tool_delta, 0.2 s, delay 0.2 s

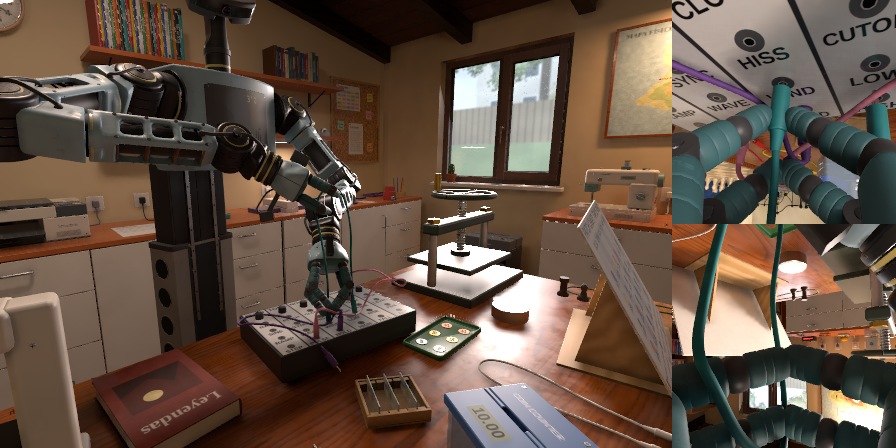R 4 91 685, 84 50 20, -23 0 97, 0, tips 19 -3 107, 19 6 110, -19 5 108, -19 -4 108. L -13 284 661, 7 76 -64, 98 5 17, 4, tips 18 7 129, 19 -13 131, -19 -5 130, -19 4 129. Base. Camera 1135, 0 18 98, 100 1 0

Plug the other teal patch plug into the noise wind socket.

R500499501500500500500t500511491i500481479m500482482r500518482 L508503508500501499496t501476485i500539472m500536470r500466472 B500500500
